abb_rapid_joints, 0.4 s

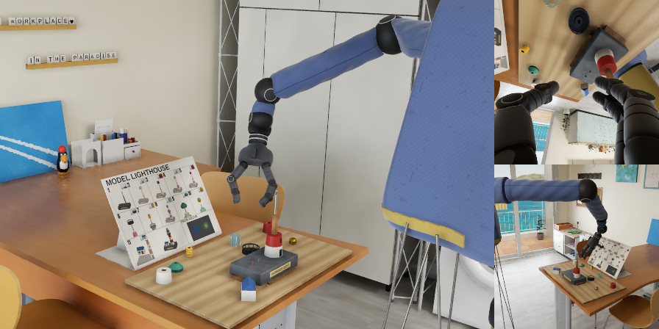R joints 94 34 -120 85 -51 32 -65, 797 -148 220, -24 41 -88, -86 -51 0, 62, tips 0 -43 177, 15 41 178, -15 41 178. Torso joints 858. Base. Camera -431 1226 834, 65 -71 -26, -73 -68 4
MoveAbsJ [94.2,33.7,-120.3,84.5,-51.0,32.1,-65.3], vmax, fine, tool0;
g_MoveTo 61.8;
Set_thumb [0.0,-43.0,176.5];
Set_index [15.2,41.2,177.8];
Set_middle [-15.2,41.4,177.8];
Set_torso [858.5];
Set_base [0.0,0.0,0.0];

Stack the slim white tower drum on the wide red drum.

MoveAbsJ [91.7,26.4,-116.2,79.6,-50.6,31.0,-58.0], vmax, fine, tool0;
g_MoveTo 62.0;
Set_thumb [0.0,-42.4,176.6];
Set_index [15.2,41.5,177.8];
Set_middle [-15.2,41.5,177.8];
Set_torso [857.3];
Set_base [0.0,-0.1,0.0];
